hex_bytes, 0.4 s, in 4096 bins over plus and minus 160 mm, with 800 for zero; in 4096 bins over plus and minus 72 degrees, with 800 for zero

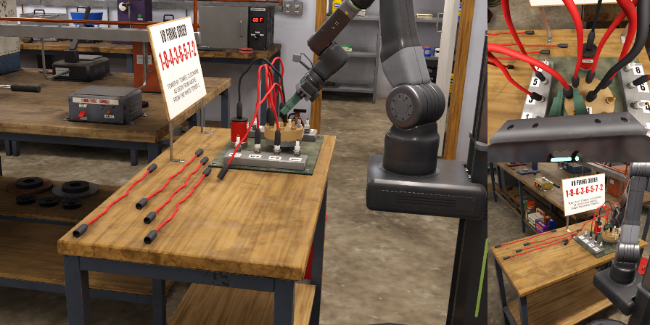R 138 421 1905, -66 75 3, 6 1 100, 16. Base. Camera 576, 0 30 95, 100 -2 0

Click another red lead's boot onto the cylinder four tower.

8017F1804800800800FFA800800800
